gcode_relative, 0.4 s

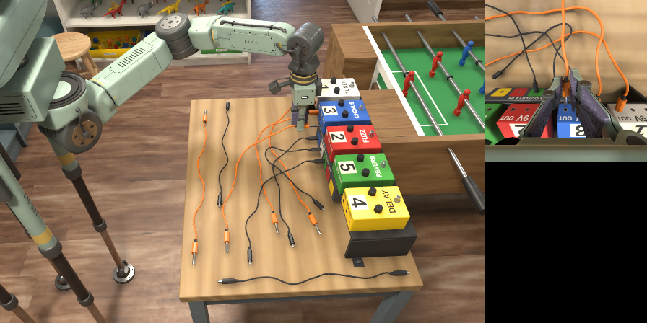R 802 61 118, 5 -1 -100, 3 100 0, 12. Base. Camera 583 -745 843, 5 68 -73, 100 -8 0

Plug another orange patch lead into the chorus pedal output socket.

G91 G1 X4.1 Y-0.5 Z-1.0 A0.0 B0.0 C0.0 S0.0
